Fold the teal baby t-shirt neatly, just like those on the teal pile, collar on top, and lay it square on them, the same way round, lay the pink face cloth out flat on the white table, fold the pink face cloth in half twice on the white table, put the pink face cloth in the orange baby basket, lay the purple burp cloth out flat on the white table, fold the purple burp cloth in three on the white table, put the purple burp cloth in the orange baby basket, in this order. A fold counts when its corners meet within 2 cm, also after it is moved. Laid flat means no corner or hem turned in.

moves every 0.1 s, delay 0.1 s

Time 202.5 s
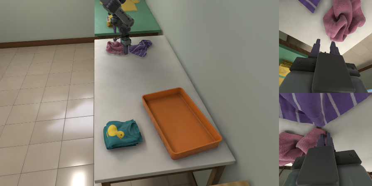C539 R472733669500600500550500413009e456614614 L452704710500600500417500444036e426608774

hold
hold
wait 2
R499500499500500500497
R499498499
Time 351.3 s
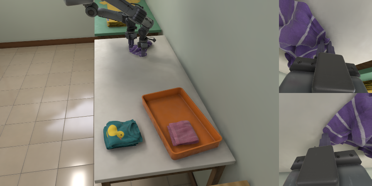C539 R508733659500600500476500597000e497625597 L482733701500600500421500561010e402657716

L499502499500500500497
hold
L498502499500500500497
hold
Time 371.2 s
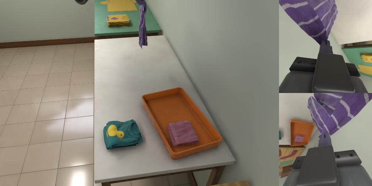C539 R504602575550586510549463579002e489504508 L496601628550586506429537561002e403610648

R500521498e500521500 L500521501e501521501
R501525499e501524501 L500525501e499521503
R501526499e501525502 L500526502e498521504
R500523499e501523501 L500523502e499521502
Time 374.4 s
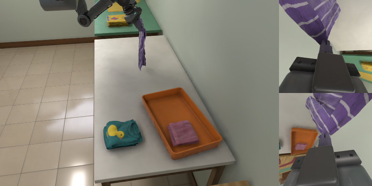C539 R504641575550586510549463579002e489543509 L496640628550586506429537560002e403650647

hold
R506502500 L506501503
R512503500 L512501504
R515503501 L515501504
R515503501499501501500 L514502503
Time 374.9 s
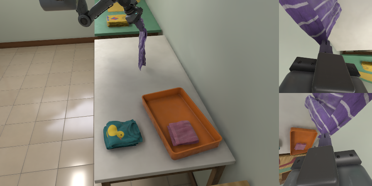C539 R507641576550586509548463579002e489544508 L498640629550586506429536560002e405650647

R514504501 L514502504501499501500
R515505501499500501500 L515502504
R516506501 L516502504
R516506502 L516502504500500501500
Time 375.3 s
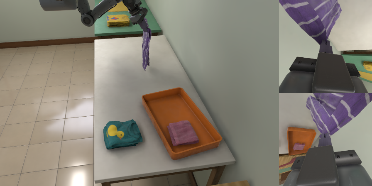C539 R513642577549587509549464579002e489546507 L504641630549587507429536560002e410649647

R517507502 L517503504
R517508501499501501500 L517503504501499501500
R516509502 L516504504501499501500
R516510502499500501500 L516505504
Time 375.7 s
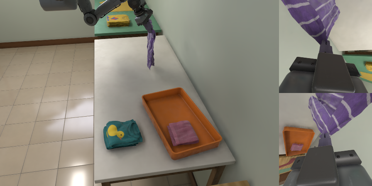C539 R520645578548587508550465579002e490548508 L512642631548587507428535560002e416647646

R515512501498500501500 L515505504500500501500
R513513500e502506506 L512506504
R509514500499500501500e502506505 L508507503501499501500
R505515499499500502500 L505509502501499502500
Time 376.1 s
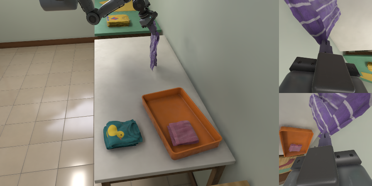C539 R526649579547588507550466580002e491551510 L518644632547588507428534560002e420646646

R501519498499501503500 L501513502500499503500
R498523498499501504500 L497517501500500503500
R495526497498500504500 L493523500500500504500
R493528497498500504500 L491528500500500504500
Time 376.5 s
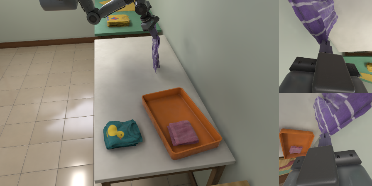C539 R527656579544590507552468580002e492555511 L518649632544589507426532560002e419645647

R491529497499501504500 L488529500500499504500
R487529496499501504500e501515504 L484530500500499505500
R480530494498500505500e502515505 L477532498499500505500
R473532493498500505500e502518503 L469534497499500505500
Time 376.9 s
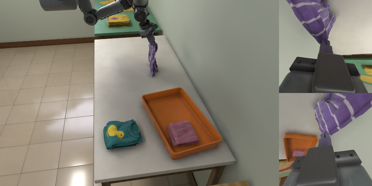C539 R523668579539592506554472580002e493562513 L513661631539592507424527560002e413648648

R468533493499500505500e499521501 L463534497500500505500
R465533493499500506500e499522501 L462535496500500506500
R466532492498500506500e499522502 L461535495500499506500
R466532492498500506500e499520505 L461534495499499507500
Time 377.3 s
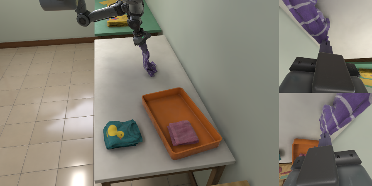C539 R510681577532595505555477580002e493570514 L499675629532595505423523560002e399650650

R464531493498500507500e498522503 L460534496499500507500
R464530492498500507500e497523504 L459534495499500507500
R463529492498501507500e496525500 L459533496500500507500
R464527493498501506500e494530495 L459531496500499507500
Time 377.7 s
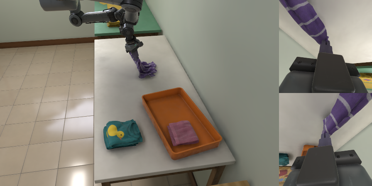C539 R494694574523597504557484581002e492579515 L482690626523597503421517559002e385651653

R465526493498500506500e493530495 L460529496500499506500
R465524492498500505500e494524497 L461527495500500506500
R467522493499500505500e494520501 L463526496500500506500
R468520493499500505500 L464524496499500505500
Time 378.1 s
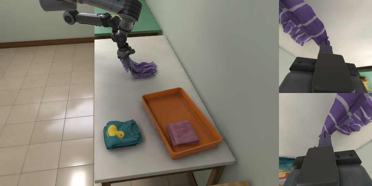C539 R479705571514599502558490581002e489591514 L465702623515599502420510559002e374649657

R470518493498500505500 L467522497499500505500
R472516494498500504500e492520498 L469519498500500505500
R477514495499500503500e490522493 L474516498501499504500
R480512495499500503500e491518494 L477514498500500504500
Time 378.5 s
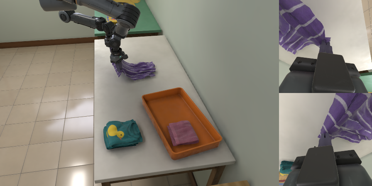C539 R466712570508600501559495581002e487598514 L451711621508600501419506559002e366647661

R484510495498500503500 L481512499500500504500
R486509495 L483510499
R487508496499500502500 L486509500501500502500
R489507497 L486508501
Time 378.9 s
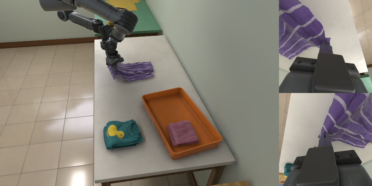C539 R458716568504600500559498581002e484605512 L442716619504600500419503559002e363645664

R491506496 L488507500500499502500
R491506497499500501500 L489506501
R492505497 L490506501501500502500
R494504497499499501500 L492505501
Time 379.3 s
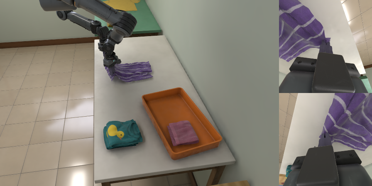C539 R454718568502600500559499580002e483606512 L438718619502600500419502558002e361644665

R495504497 L493504501
R495504497499500501500 L493504501500500502500
R494504497 L494504502
R495503497499500501500 L494503501
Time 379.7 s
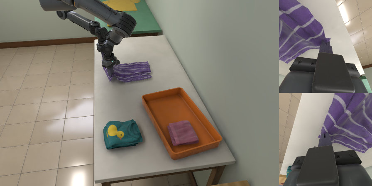C539 R451719567501600500559499581002e482607512 L435719619501600500419501559002e360644666

hold
hold
hold
hold
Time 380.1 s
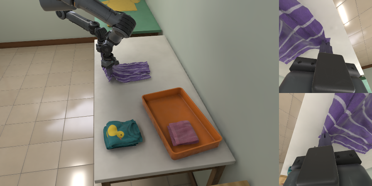C539 R450720567500600500559500581002e482608512 L434720618500600499419501559002e360644666

R500502498 L498502502
R500504498 L499504502
R501506498 L499507502
R501509498 L499509502
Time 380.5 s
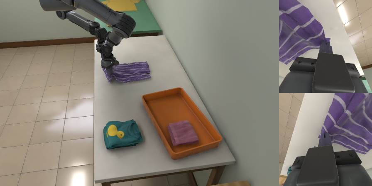C539 R450721567500600500559500581002e482608512 L434721618500600499419501559002e360644666

R501511498 L499511502
R501514498e494510499 L500514503
R500515498e490514496 L500515503
R500515498e491513497 L498515502
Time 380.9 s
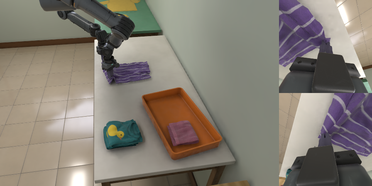C539 R451725567500600500559500581002e480611512 L434725618500600499419501559002e362644667

R500515497 L497514502
R500513498 L498513503
R500510498 L498510503
R499507498 L497508502
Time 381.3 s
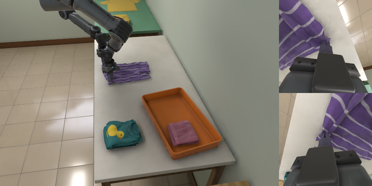C539 R451731567500600500559500581002e477615512 L433731618500600499419501559002e365645668

R499506498 L497506502
R500505498
L499502503
hold
hold
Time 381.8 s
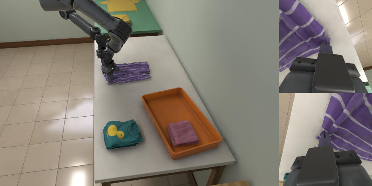C539 R451732567500600500559500581002e477616512 L433732618500600499419501559002e365645668

R500502498499500500532 L499501503501500501526
hold
hold
hold
hold
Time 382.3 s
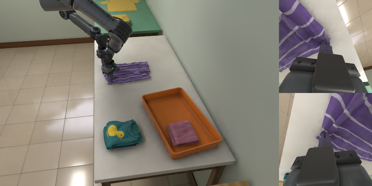C539 R451732567500600500559500581004e477616512 L433732618500600499419500559002e365645668

hold
hold
hold
hold
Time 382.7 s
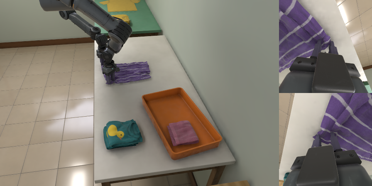C539 R451732566500600499559501581034e477616512 L433732619499600500419499559028e365645668

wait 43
R500498500 L500499500
R500496500 L500497500
R500494500 L500494500
R500492500 L500491500
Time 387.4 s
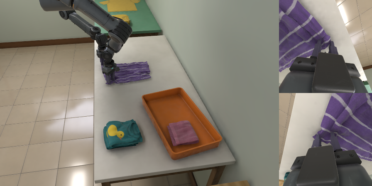C539 R450731566500600499559501581034e477616512 L433731619500600500419500559028e365645668

R500488500 L499488500500499500500
R500484499500502500500 L500484500500498500500
R501480497500506500500 L501480501500494500500
R501477496500510500500 L503477501500490500500
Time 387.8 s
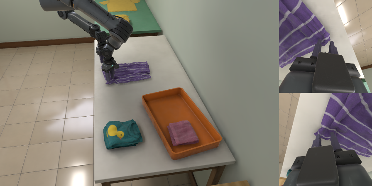C539 R450725566500600500561500579034e478613510 L433725619500600500417500556028e362644667

R500475494500511500500e504489489 L503475501501489500500
R500475492500511500500 L504475502501490500500
R501477491499509500500 L505477503500491500500
R500480492499507500500 L505480502500493500500
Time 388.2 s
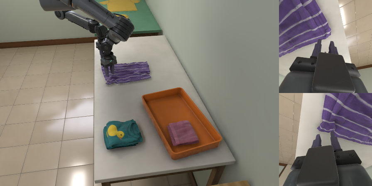C539 R451714563500600500573500568034e480609505 L435714620500600500410500543028e358643664

R500485494500505500500 L503485502500495500500
R500489496500503500500 L503489502500496500500
R500494498500502500500 L502494501
L501498500
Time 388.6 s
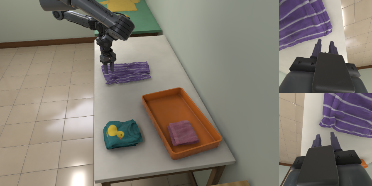C539 R451708561500600499578500563034e480606501 L436708620500600500407500536028e356643660

R500500500
hold
R501500500500500500540 L501500500500500500540
R505500502500501500540 L506500501500498500540
R510500504500502500540 L512500501500497500540
R514501505500503500540 L517501502500496500540
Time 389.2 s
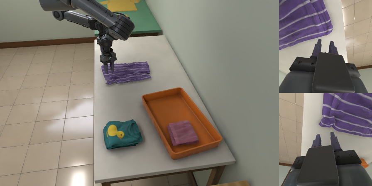C539 R451708561500600499578500562034e480605500 L437708621500600500406500535028e356644659

R515501505500504500535 L519501503500495500540
R517501506500504500500 L521501503500495500540
R520502506500505500500 L524502503500494500527
R524503507500506500500e504496505 L528503503500493500500
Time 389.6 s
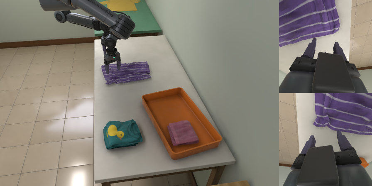C539 R458708563500600499582500558080e481605501 L445708622500600500404500528067e362646654

R526504508500506500500e504496507 L532504504500492500500
R529505510500507500500e503498507 L536504505501491500500
R532506511501508500500e502499508 L538505505501490499500
R535507511501509500500 L540507505500488499500
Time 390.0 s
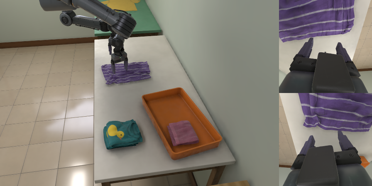C539 R470710567500600499587501549080e482603504 L459710623499600500401499516079e373650649

R536508511500509500500 L541509505500488500500
R539511512500508500500 L544510505500491500500
R543512513500507499500 L547512506500493499500
R543515513500506499500 L547515505500493499500
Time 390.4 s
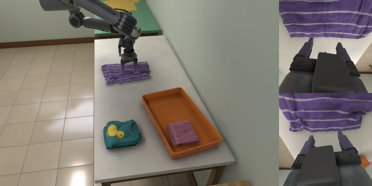C539 R486714572499600500593501538080e483604510 L478714626499600500400499500079e390651645

R541517512500506500500 L544516505500493500500
R535518510500506500500 L537517504500494500500
R527517507500505499500 L528517503500494499500
R515516504500504499500 L516516501500495499500
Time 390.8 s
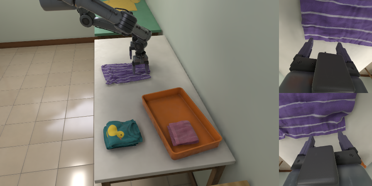C539 R504721577499600500596501529080e483608522 L497721628499600500401499489079e410648643

R506515501500503500500 L507515501500497500500e510498496
R502513500e497505509 L502513501e505499496
R502511500e497503508 L500511500
R502510500e496503506 L500510500
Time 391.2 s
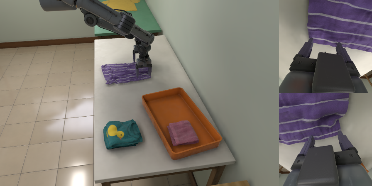C539 R508728578499600500597501525080e480611530 L502728628499600500401499484079e417647642

R500509500 L500509500
R499508500 L501507500
R500507500 L501506500
R501505500 L500506500
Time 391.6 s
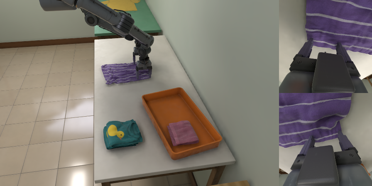C539 R508732578499600500597501525080e479613532 L502732628499600500401499484079e418646642

R500504500 L500505500
R499503500 L500503500
R499502500
R499502500500500500500
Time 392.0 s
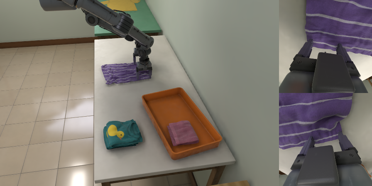C539 R509733578500600500597500524080e478614533 L502733628500600500401500484079e419646641

L499502500500500500500
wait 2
R499502499 L499502501
R500502498500501500500 L499502502
R500502496 L498502503
R501502494500501500500 L498502504
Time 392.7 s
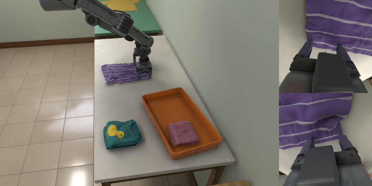C539 R509733578500600500597500524080e479614532 L502733628500600500401500484079e418646642

R501502493500502500500 L498502504
R501502492 L498502505
R502502491500502500500 L498502506
R502502490499502500500 L498502507
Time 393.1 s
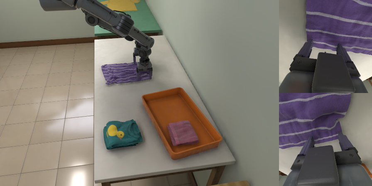C539 R509733576500600500598500522080e479614530 L502733630500600500401500484079e418646642

R502502490499502500500 L498502506
R502502490500502500500 L498502506
R502502490500503500500 L498502505
R501502491 L498502505
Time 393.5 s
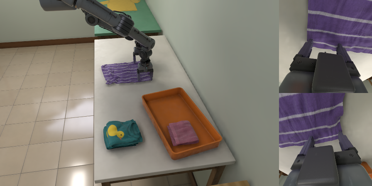C539 R511733573500600500598500519080e479614528 L502733632500600500401500484079e418646643

R500502493 L498502505
R501502494499501500500 L498502504
R501502494 L499502504
R500502494500501500500
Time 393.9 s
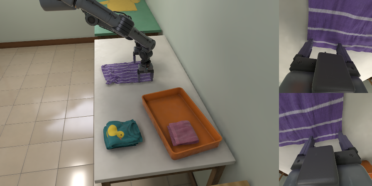C539 R511733571500600500599500517080e479614526 L502733633500600500401500484079e418646643

R500502495
hold
L498502502
hold
hold
